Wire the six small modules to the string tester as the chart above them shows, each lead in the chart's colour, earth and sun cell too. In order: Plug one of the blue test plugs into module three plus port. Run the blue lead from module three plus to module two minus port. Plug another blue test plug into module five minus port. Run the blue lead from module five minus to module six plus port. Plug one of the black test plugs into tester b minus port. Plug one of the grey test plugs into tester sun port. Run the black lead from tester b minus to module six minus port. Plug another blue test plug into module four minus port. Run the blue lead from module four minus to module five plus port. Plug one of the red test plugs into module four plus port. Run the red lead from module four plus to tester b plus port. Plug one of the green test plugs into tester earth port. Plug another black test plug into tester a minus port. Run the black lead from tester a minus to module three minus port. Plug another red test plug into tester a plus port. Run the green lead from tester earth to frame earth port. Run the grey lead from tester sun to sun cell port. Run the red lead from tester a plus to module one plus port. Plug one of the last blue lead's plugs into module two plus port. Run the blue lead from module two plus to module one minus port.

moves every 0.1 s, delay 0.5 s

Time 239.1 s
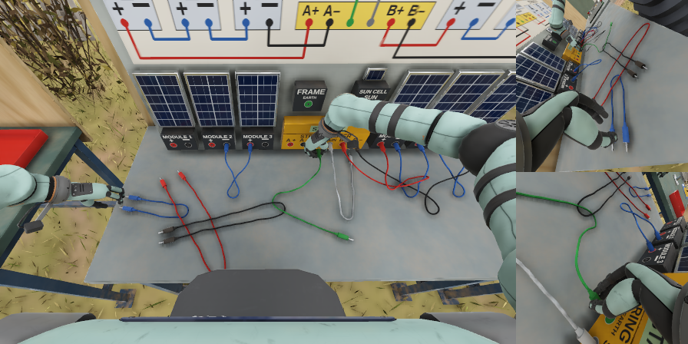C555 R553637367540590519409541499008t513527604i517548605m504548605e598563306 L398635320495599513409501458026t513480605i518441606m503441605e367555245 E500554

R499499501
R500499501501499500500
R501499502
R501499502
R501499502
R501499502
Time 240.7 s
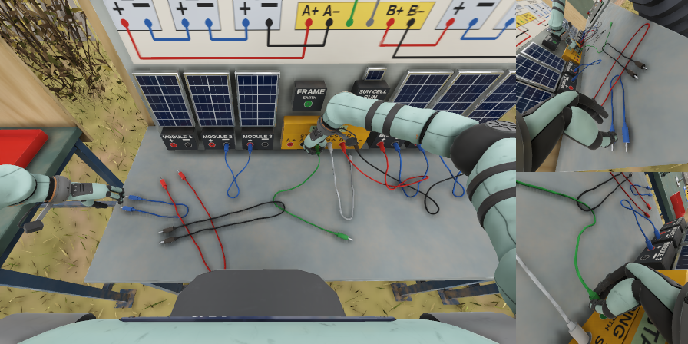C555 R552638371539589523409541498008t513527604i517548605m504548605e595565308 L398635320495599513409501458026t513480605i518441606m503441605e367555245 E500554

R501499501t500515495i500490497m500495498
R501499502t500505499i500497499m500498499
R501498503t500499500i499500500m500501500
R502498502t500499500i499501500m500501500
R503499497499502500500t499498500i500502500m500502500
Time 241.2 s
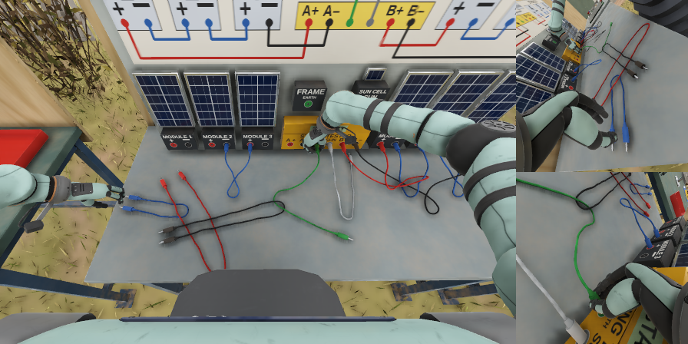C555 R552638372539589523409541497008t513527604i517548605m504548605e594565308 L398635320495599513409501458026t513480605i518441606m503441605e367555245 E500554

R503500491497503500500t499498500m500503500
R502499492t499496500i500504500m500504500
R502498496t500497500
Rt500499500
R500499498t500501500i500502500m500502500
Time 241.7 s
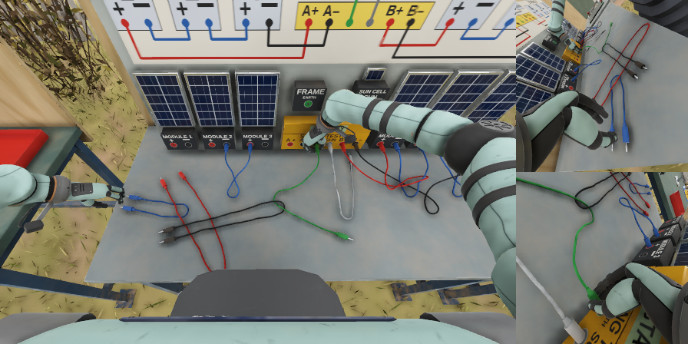C555 R552638373539589523409541498011t514526605i517550606m504549605e593565308 L398635320495599513409501458026t513480605i518441606m503441605e367555246 E500554

Rt499504500i500495499m500497500
Rt499506500i500493499m500495500
R501498499m500495500
Rt500505500i500495500m500494500
Rt501508497i500495498m500497498
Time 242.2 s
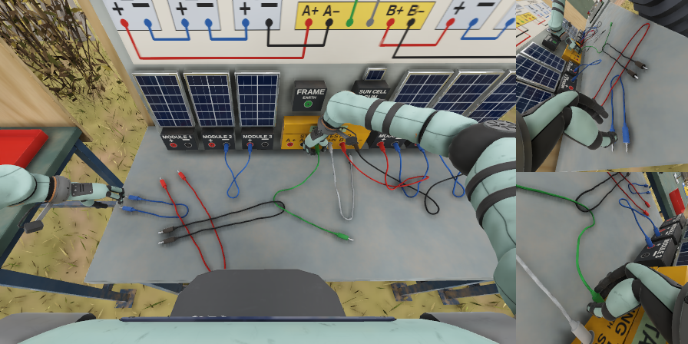C555 R553638370540590520409541499019t513522605i517554606m504553605e594565308 L398635320495599513409501458026t513480605i518441606m503441605e367555245 E500554

Rt503523490i499486493m500493495
Rt505535481i499478488m500488493
Rt506537478i499476486m501486492
R501498501t506535479m501485493
R502498503500501501500
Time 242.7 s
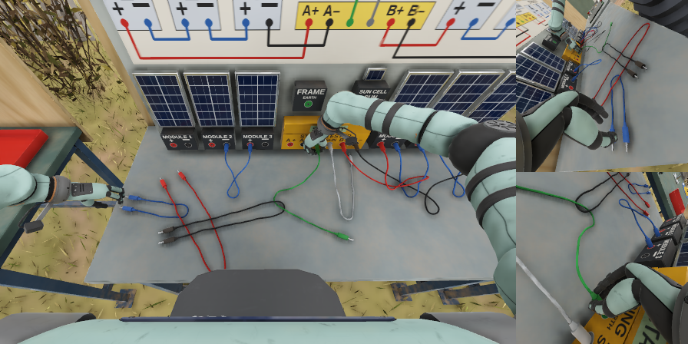C555 R553638370540590520409541499011t513526605i518549606m504550606e595564307 L398635320495599513409501458026t513480605i518441606m503441605e367555245 E500554

R503497506
R504497509m502485492
R505497511
R506497513
R506497513t506535479m504486493
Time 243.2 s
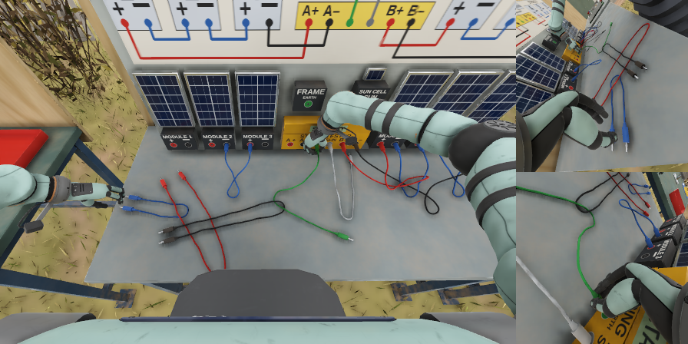C555 R553638370540590520409541499006t513530603i517548605m504550605e594565308 L398635320495599513409501458026t513480605i518441606m503441605e367555245 E500554

R507496512
hold
R504498511
R502499510
R501499505
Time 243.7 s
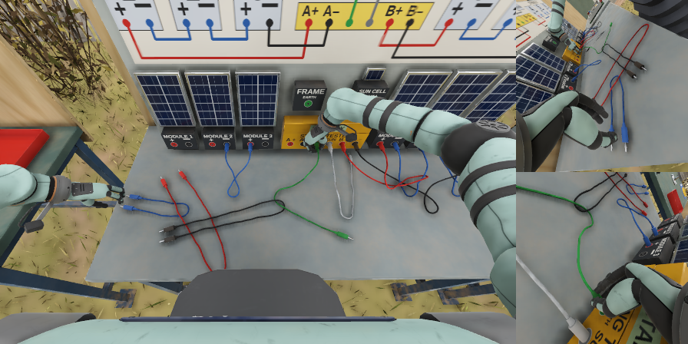C555 R553638373539590519408540498006t513531603i518548605m500550605e592566310 L399635320495599513409501458026t513480605i518441606m503441605e368555247 E500554

R500500500
R499500499
hold
hold
hold
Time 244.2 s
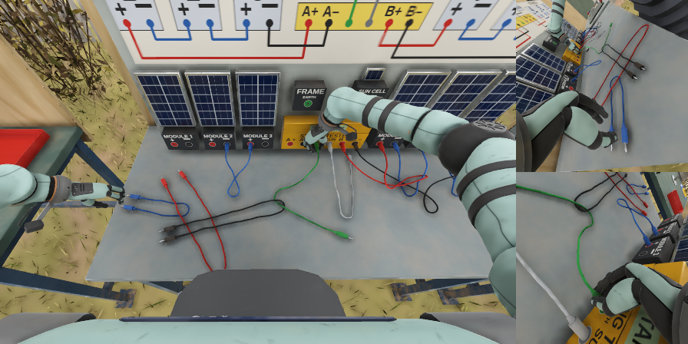C555 R553637374539590519408540498006t514532603i519549605m502552605e592566311 L399635321495599513409501458026t513480605i518441606m503441605e368555247 E500554

Le500505496
Le501517491
Le502525486
Re499497501 Le505532486
Le508537486
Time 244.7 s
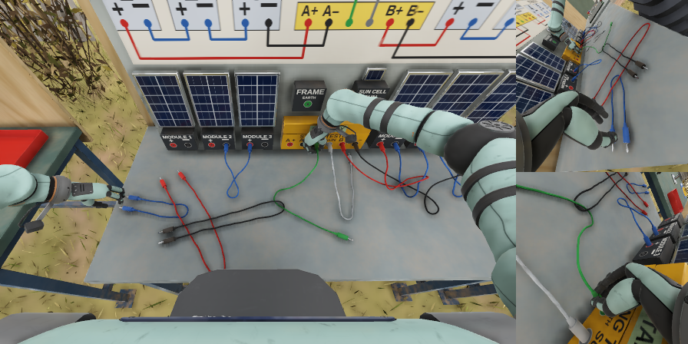C555 R553638372539590519408540499006t513531603i518548605m502551605e593565308 L398635320495599513409501458026t513480605i518441606m503441605e367555246 E500554

Le511539487
Le514540490
Le514535493
hold
hold
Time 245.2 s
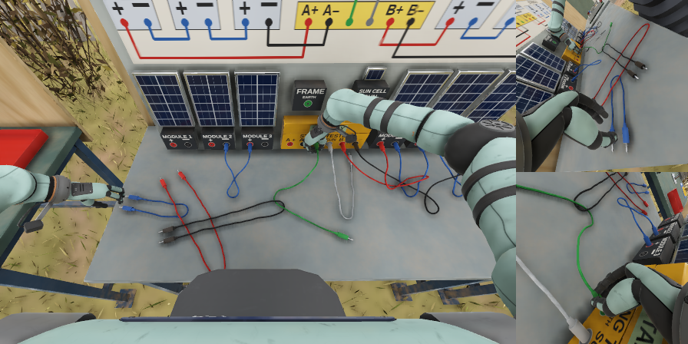C555 R553638372539590519408540499006t513531603i518548605m502551605e593565309 L398635320495599513409501458026t513480605i518441606m503441605e368565241 E500554

hold
R500498500t505533481i499478489m502487494 L500498499500494500500
R500497500t502516494i499489496m501494498 L499498499501487500500
R500496500t500499500i500501500m499500500 L496496497501480500500
R499495500m500501500 L493494495501476500500e501498480
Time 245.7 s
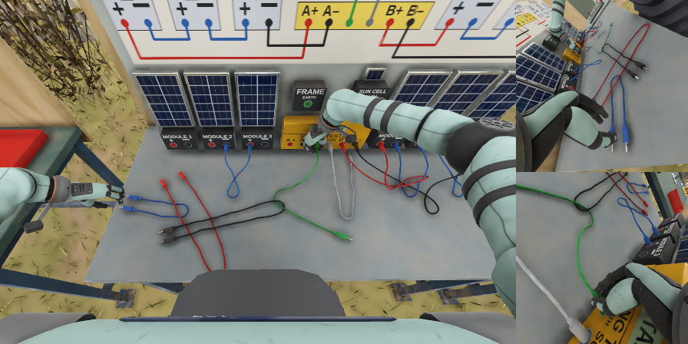C555 R553638372539590519408540499006t513531603i518548605m502551605e593564309 L398635320495599513409501458026t513480605i518441606m503441605e374583236 E500554

R498493498t500499500i500501500m500502500 L490493493501474500500
R498489493t500499499i500502499m500502499 L487492492501474500500
R501484482500503503500t500496500i500504500m500504500 L485491491501474500500
R505480470500505505500t500491500i500508500m500507500 L484490490501473500500
R516483463499507506500t500492501m501505500 L484489489501473501500e507506481
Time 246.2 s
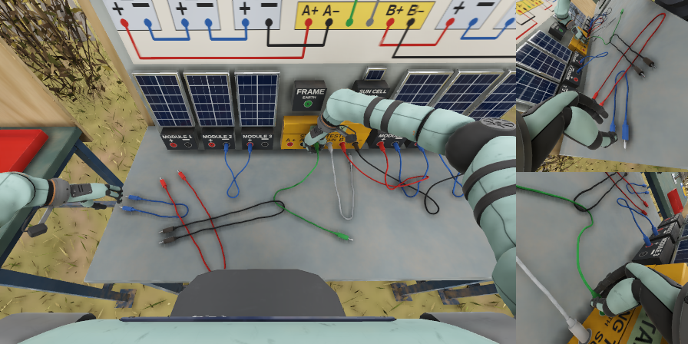C555 R552637372539590519408540499008t513530604i518549605m502551606e593564308 L397635319493599512419501442026t513480605i518441606m503441605e374582231 E500554

R526490461499508507500 L484489489501474501500e509510484
R532495462499507508500m501500500 L485491491501474501500
R535498465499507507500 L487492493501473501500
R537501467499507506500 L489493494501473501500
R538503469500506506500 L491494495501474501500
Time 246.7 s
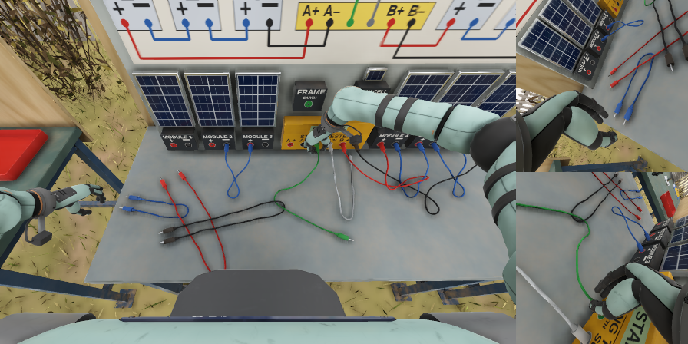C555 R552631365537591518407537503018t513525604i518554605m502556605e602559305 L389631315488599508457502410026t513480605i518441606m503441605e375579219 E500554

R539504470500506506500 L495496497500479500500
R540505471500506506500 L498497499500484500500
R540506472500507506500 L499498499500491501500
R540506473500507506500
R540507473501507507500
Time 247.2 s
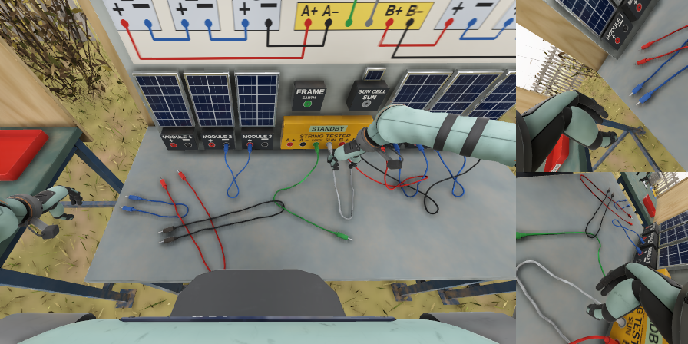C555 R569629345527595513405525516026t513520604i518558605m503559605e622554286 L380627311483599503507504400026t513480605i518441606m503441605e379586214 E500554

R539507475502508508500
R531505481502509508500
R520504488502509507500
R510502494501505504500
hold
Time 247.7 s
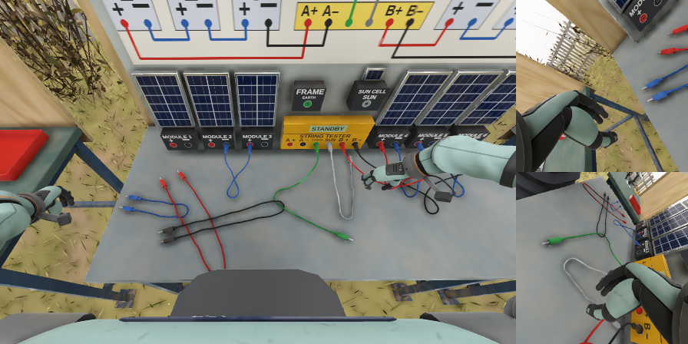C555 R590632330517598511405513528026t512520604i518558605m503558605e633549265 L379626310482598499531505405026t513480605i518441606m503441605e382590216 E500554

R500498500500500500500
hold
R499499500
hold
B500499500
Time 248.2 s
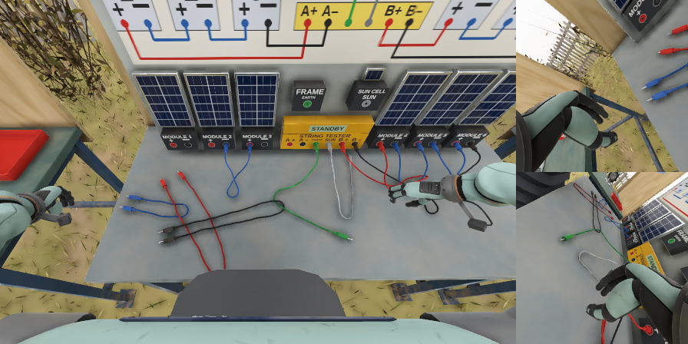C555 R604635321506599513409500542026t512520604i518558605m503558605e636546253 L379626310482598499531505405026t513480605i518441606m503441605e381590216 E500554

B500493500
B500481501
B499468501
B499456501
B499448501
